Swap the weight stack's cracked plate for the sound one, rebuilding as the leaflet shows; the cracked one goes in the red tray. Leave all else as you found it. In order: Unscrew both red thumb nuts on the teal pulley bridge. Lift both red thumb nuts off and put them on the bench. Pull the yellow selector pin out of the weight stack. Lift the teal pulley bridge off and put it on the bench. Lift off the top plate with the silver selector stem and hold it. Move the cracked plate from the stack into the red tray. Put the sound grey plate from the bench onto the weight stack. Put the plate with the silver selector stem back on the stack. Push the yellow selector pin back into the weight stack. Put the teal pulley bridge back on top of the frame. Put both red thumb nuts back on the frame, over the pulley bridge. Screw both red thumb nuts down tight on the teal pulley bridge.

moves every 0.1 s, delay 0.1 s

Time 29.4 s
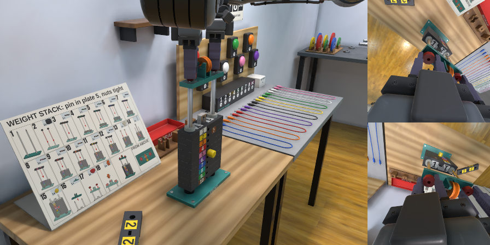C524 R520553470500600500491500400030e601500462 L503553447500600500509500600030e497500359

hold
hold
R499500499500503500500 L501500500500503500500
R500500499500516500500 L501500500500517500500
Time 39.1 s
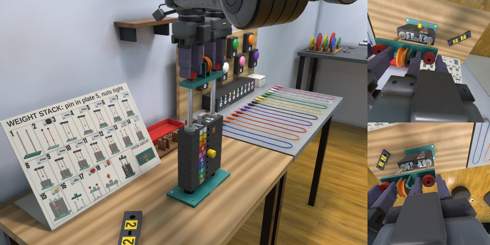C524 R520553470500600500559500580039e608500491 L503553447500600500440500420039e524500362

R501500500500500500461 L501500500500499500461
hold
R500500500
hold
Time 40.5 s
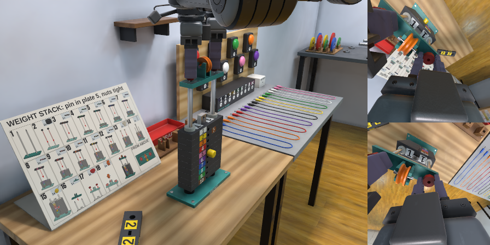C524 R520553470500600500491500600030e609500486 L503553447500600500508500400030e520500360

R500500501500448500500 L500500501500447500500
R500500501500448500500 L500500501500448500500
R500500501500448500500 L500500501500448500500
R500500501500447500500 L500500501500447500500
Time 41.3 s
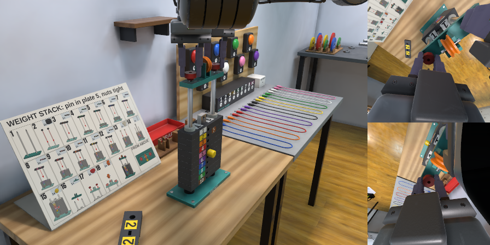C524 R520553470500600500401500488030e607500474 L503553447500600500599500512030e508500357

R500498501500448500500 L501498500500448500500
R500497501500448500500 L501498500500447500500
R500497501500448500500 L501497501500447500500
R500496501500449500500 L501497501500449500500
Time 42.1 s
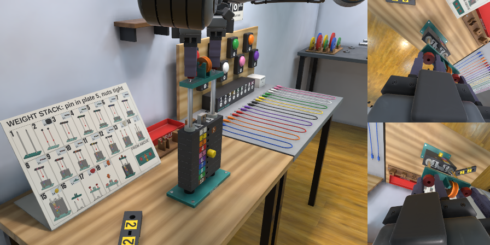C524 R520551470499600500498500400030e601499461 L503552447500600500502500600030e496500359

R500501500500491499500 L501500500500491500500
L500500500
hold
hold
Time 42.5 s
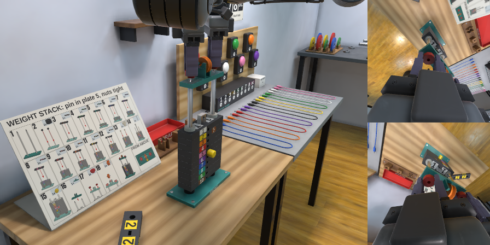C524 R520552470500600500510500401030e599499458 L503552447500600500490500599030e495500359

R505499499500504500500 L504499491500502500500
R510498498500508500500 L508499481500505500500
R518498496500515500500 L514504470500509500500
R524498496500522501500 L516512465500512500500
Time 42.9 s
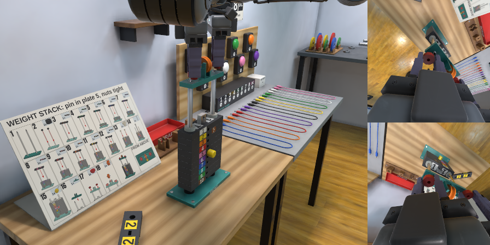C524 R523551470500600500501500400030e602499458 L505552442500600500495500600030e494499356

R531504496500528501500 L515528469500513499500
R532512495500532500500 L510542478500513499500
R525527496499532500500 L508549485500512500500
R516541496499529501500 L504550488500511501500
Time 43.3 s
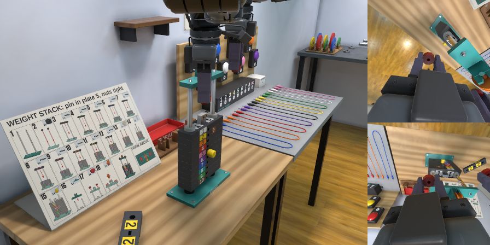C524 R535555468500600500459500409030e616496469 L511566429501600500515500599030e503494343

R512548499499527500500 L502549490500511501500
R513549501499525499500e482489579 L504547490500510500500
R513550498499525500500e486490548 L505547488500510500500
R513552498499527501500e487495527 L506550487500511500500
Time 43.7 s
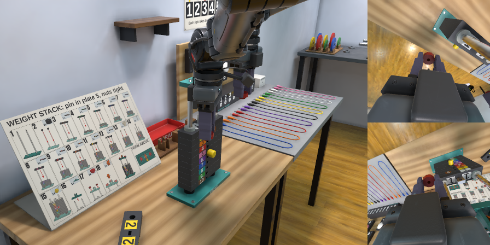C524 R541575467501600500427501432030e613495508 L513587425500600499530501595030e518494344

R512553501500528501500 L505552489501512500500
R511553500500527501500 L504551489501512500500
R511553497500527501500 L505551488500512500500
R510552497500527501500 L506552488500511499500
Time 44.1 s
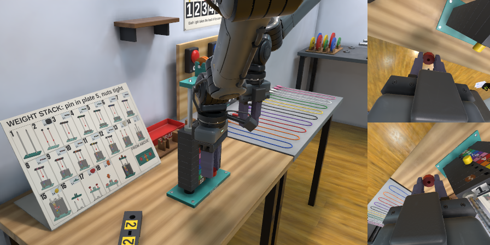C524 R547599467500600500405500468030e608494514 L515610420500600500547500588030e519496350

R511552498500527500500 L504547490500510499500
R512552499500527500500 L503539493500507500500
R510547498500523500500 L502533496500504500500
R508538499500516500500 L501528498500502500500
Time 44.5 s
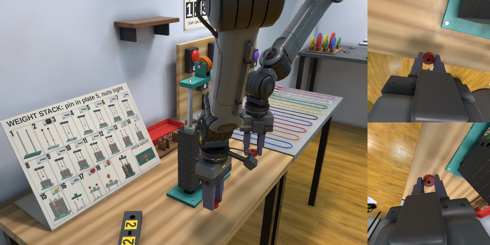C524 R552622466500600500400500508030e604500501 L517630416500600500558500581030e517501362

R504532500500510500500 L500524499
R501528500500505501500 L500521500
R500524499 L500514500
R501520500500500500512 L500505500500500500512
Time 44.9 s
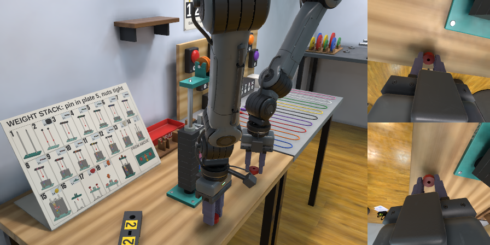C524 R554636466499600500402499522030e595503491 L517640416500600500559500581030e516504375

R500513500
R500506500
hold
hold
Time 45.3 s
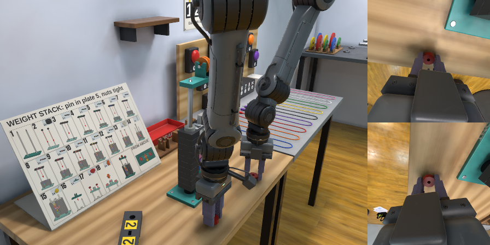C524 R554641466499600500402499522030e588504486 L517641416500600500559500581035e516504377

R500500500
hold
hold
hold
R500492500 L499492500
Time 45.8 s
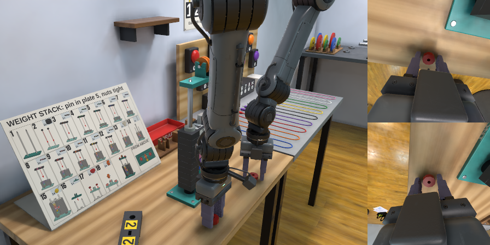C524 R554641466499600500402499521042e588504486 L517641416500600500559500581042e516504377

R499481500 L500483501
R500467500500501500500 L502473504503500501500
R498456500500502500503 L503466512506499501500
R496450501500504500500 L506465524512498502500e504491469
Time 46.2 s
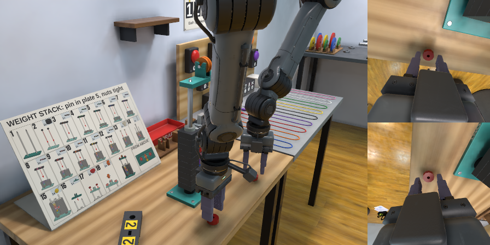C524 R553633466499600500402499522042e598503492 L517634417500600502559499581042e517502367

R492449502500506500505 L508468537518497504500e505493478
R490449502500507500500 L510471542521497505500
R490449500500508500503 L510472543522497505500
R490448500500508500500e521490503 L509473541521497505500
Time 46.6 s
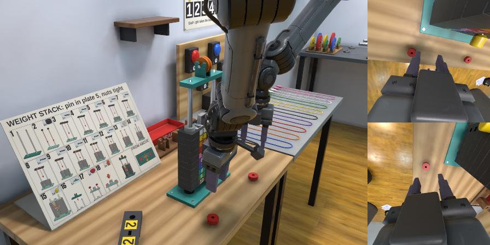C524 R550610466499600500404499530047e612497500 L520620430494597524557483581042e520499357

R490449501500508499500 L508476536519497504500
R490449501500509499500 L506482526514498503500
R489449501500509500504 L504488516509499502500
R489449501500508500500 L502494508
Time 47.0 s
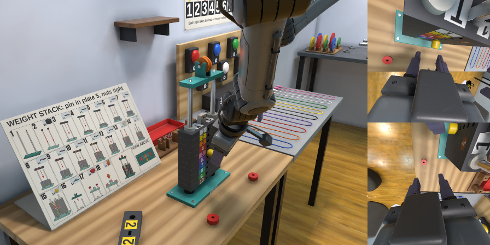C524 R546588466500600500409500541049e620493501 L524609445487586549555465576042e523498356

R490449501500508500500
R489449500501509500500
R487450500501508500504
R476456500500507500500
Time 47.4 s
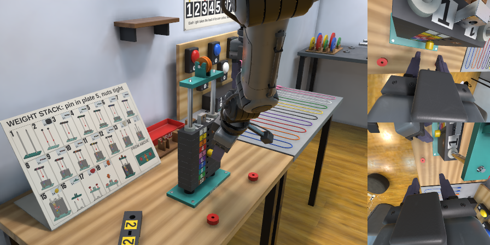C524 R542565467499600500415499553053e624491501 L524608448486584552555463575042e524498356

R466465498500506499500
R456479497
R454491497500501500500 L499500500
R463497497
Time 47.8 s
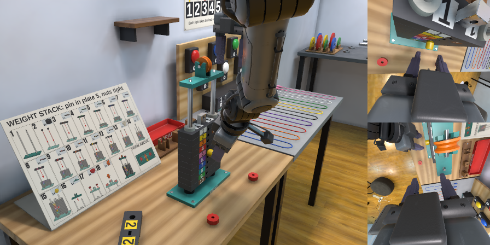C524 R528550466500600500419500559057e614497495 L524608447486584552555463575042e524498356

R476499498
R488499500
hold
R500500500
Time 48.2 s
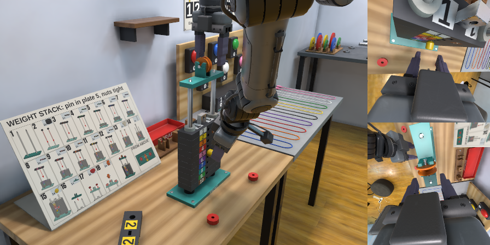C524 R516549465500600500420500559057e603502490 L524608447486584552555463575042e524498356

hold
hold
hold
R499506500 L496504505501500500500
R499513500 L492508509
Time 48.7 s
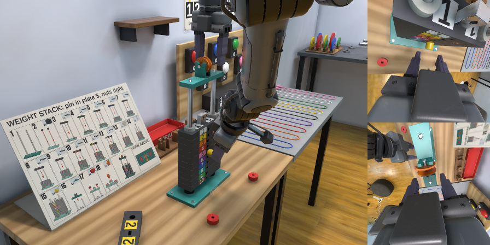C524 R516549465499600500420500559057e603502490 L524608448487584552555463575042e524498356

R499516500 L491510512
R500516500 L494512511
R500515500 L497512509
R500512500 L498510508
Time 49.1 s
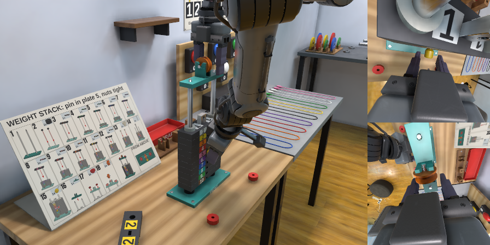C524 R516556465500600500420500559057e603502490 L521613452486584553555462574042e523500362

L498506504
R500502500
hold
R500500500500500499460 L501500499500500500460
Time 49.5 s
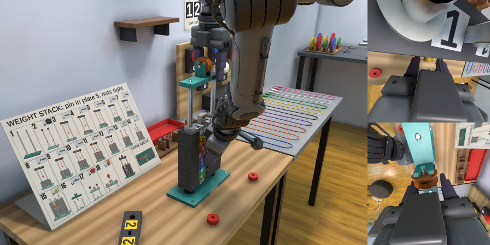C524 R516559465500600500420500559057e603502490 L520615454486584553555462574042e522501366

R500500500500500499460 L501500500500500500460
R500500500500500500460 L500500500500500500460
hold
L500500500500500500462
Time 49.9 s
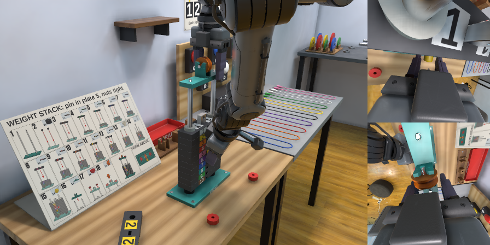C524 R516559465500600500420500559054e603502489 L520615454486584553555462574030e522501366

R500500499500500500460
R500500500500500500490
R500500500500500500490
R500500500500500500490
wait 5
R500496500 L504500497
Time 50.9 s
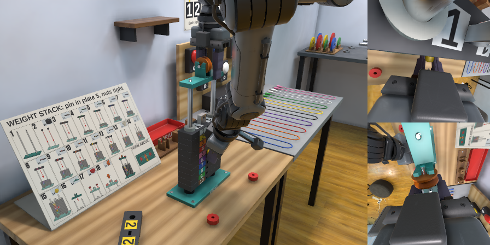C524 R516559465500600500419500559040e603502489 L520615454486584553555462574020e522501366

R500492500 L509500494
R500488500 L513501491
R500487500 L512501491
R499488500 L511500492
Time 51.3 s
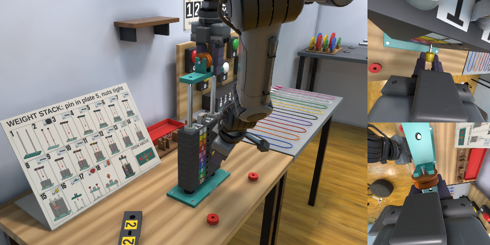C524 R516555465500600500419500559040e603502489 L524615451486584553555462574020e524501365

R499490500 L510500492500500500518
R500493500
L501500499
hold
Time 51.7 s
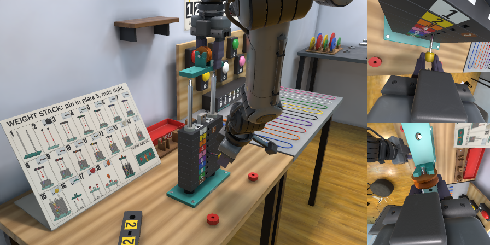C524 R516552465500600500420500559040e603502489 L527615449486584553555462574026e526500363

hold
hold
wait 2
R509499498 L503494495
R520499496 L505487489
